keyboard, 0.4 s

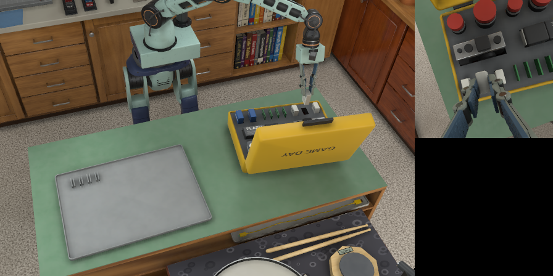R 423 1230 1385, 5 94 -33, -98 -1 -18, 19. Base. Camera 2294, 2 74 67, 100 -2 0

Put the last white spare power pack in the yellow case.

> d8 f39 w4 x9
